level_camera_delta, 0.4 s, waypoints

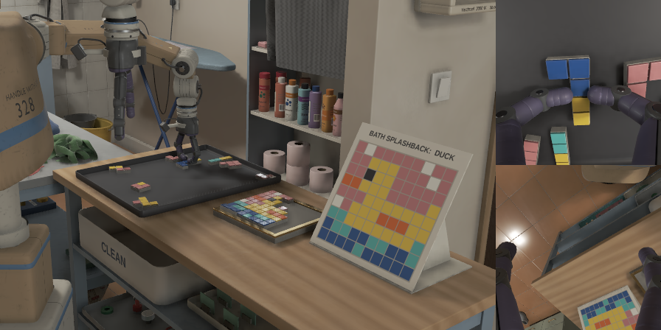R -214 330 1234, 0 100 0, -3 0 100, 126, tips 0 -74 146, 0 74 147. L -172 675 2040, 0 100 0, -59 0 81, 13, tips 0 17 130, 0 -13 130. Base. Camera 688, 0 32 95, 100 -1 0

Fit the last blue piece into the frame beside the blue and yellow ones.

R500500500i500500500 L508451480500501500487t500494497i500508496 B500500500
